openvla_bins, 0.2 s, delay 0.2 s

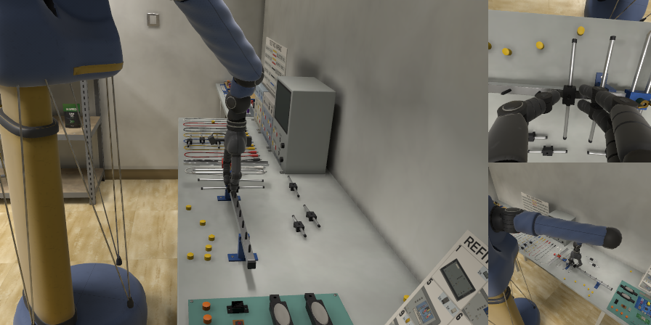R -36 62 1401, -7 93 36, -14 -36 92, 32, tips 0 -28 176, 15 26 178, -15 26 178. Base. Camera 676, 6 -93 -37

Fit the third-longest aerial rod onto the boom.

126 99 139 129 118 123 55 128 128 128 128 128 128 128 128 128 128 128 128
